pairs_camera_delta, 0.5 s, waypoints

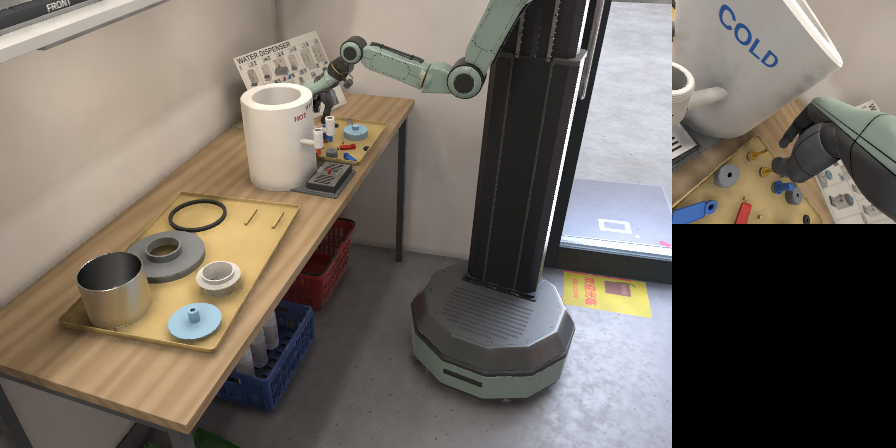R -61 -339 1889, 4 73 68, -100 -3 9, 9, tips 19 36 148, 21 76 150, 8 53 90, -13 48 80. Base. Camera 1683, -4 -83 -55

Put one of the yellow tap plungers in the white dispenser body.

position x=-15 y=+22 z=+15 rotation rx=+0.4 ry=-0.2 rz=+0.6 grip=-1 thumb thumb_x=+0 thumb_y=-1 thumb_z=+0 index index_x=+0 index_y=+0 index_z=+0 middle middle_x=-1 middle_y=+0 middle_z=-1 ring ring_x=+0 ring_y=+0 ring_z=+0 | base forward=+0 left=+0 turn_left=+0.0
